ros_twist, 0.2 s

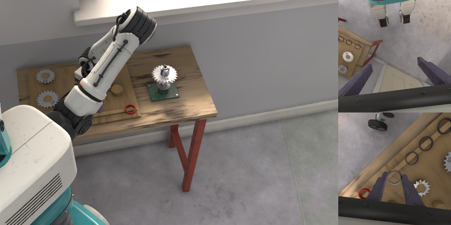R 214 -476 74, 1 0 -100, 100 5 0, 41. L 371 -37 394, 0 0 -100, 0 100 0, 128. Camera -546 211 1403, 32 -51 -80, -79 -61 7

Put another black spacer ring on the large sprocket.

right_twist: {linear: {x: -0.036, y: -0.081, z: 0.194}, angular: {x: 0.01, y: 0.00, z: 0.02}}
right_gripper: {position: 0.029}
left_twist: {linear: {x: 0.000, y: 0.000, z: 0.000}, angular: {x: 0.00, y: 0.00, z: 0.00}}
left_gripper: {position: 0.128}
